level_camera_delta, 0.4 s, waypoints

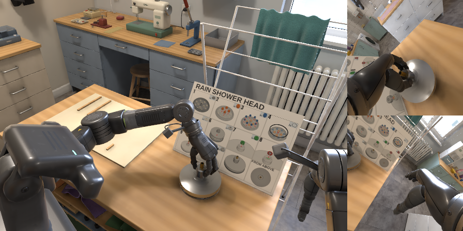R 330 494 373, 0 100 0, 55 0 84, 96, tips 15 -12 123, 21 106 124, 4 106 125, -13 107 122, -28 104 102. L 121 674 618, 1 100 0, -75 1 66, 30, tips 19 -23 124, 24 -69 125, 6 -69 124, -10 -41 57, -22 -41 51. Base. Camera 748, 2 58 81, 100 -3 0

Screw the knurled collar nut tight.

R500500500500500500500 L501500500500506499486t494479495i499509497m501508498r500497498l500500500 B500500500
